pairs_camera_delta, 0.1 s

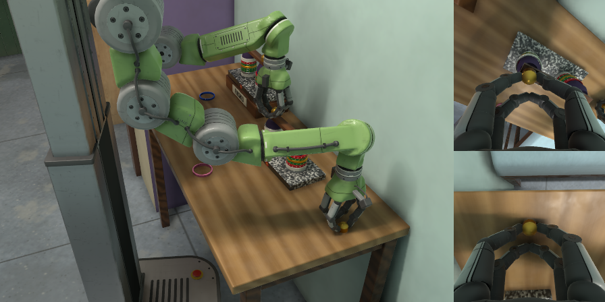R 285 175 1133, 2 82 58, -92 23 -30, 18, tips 18 -16 147, 18 18 147, -18 5 142, -18 -6 143. L 133 -113 1317, 2 82 57, 79 34 -51, 18, tips 19 16 146, 18 -18 146, -18 -5 142, -18 5 142. Base. Camera 1617, -2 -82 -58

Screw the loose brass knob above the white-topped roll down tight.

R: position x=+0 y=+0 z=+0 grip=-15 thumb thumb_x=+0 thumb_y=+18 thumb_z=-8 index index_x=+0 index_y=-25 index_z=-10 middle middle_x=+0 middle_y=-12 middle_z=-6 ring ring_x=+0 ring_y=+13 ring_z=-6 | L: position x=-6 y=-5 z=+7 rotation rx=+1.0 ry=+23.6 rz=+16.8 grip=-15 thumb thumb_x=+0 thumb_y=-24 thumb_z=-12 index index_x=+0 index_y=+33 index_z=-18 middle middle_x=+0 middle_y=+21 middle_z=-13 ring ring_x=+0 ring_y=-21 ring_z=-13 | base forward=+0 left=+0 turn_left=+0.0
